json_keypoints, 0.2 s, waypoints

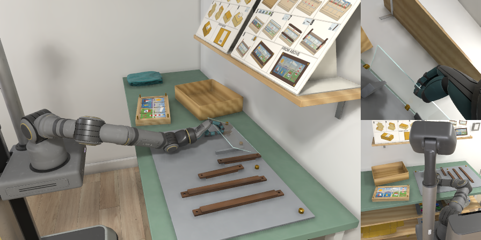R 738 -73 63, 87 4 -49, 49 2 87, 0, tips 14 36 102, 18 46 104, 3 47 104. Base. Camera 362 -1012 631, 20 87 -45, 97 -24 -3
{"arm": {"points": [633.8, -77.3, 122.1, 733.1, -73.3, 54.1, 743.0, -72.9, 71.5], "thumb": [13.8, 35.7, 102.3], "index": [18.1, 46.3, 104.1], "middle": [3.4, 47.5, 104.1]}, "base": [0.0, 0.0, 0.000]}

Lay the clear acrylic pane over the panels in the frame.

{"arm": {"points": [640.5, -77.6, 142.0, 743.3, -73.5, 79.4, 752.2, -73.1, 97.3], "thumb": [14.1, 43.1, 99.5], "index": [16.9, 39.4, 102.0], "middle": [3.4, 45.1, 103.3]}}
